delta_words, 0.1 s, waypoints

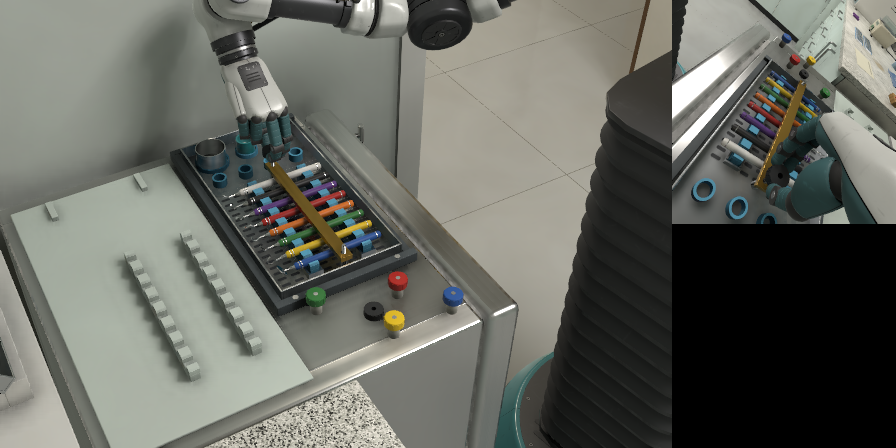R -110 829 1108, 1 100 -1, 48 -2 -88, 18, tips 15 30 125, 24 62 125, 6 64 125, -10 43 56, -22 42 51. Base. Camera 901, -1 67 75, 100 1 0

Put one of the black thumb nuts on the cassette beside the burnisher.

R right 1 down 1 near 1 tipaway 0 close 15t501509498i499494498m500494498r500500500l500500500 B500500500
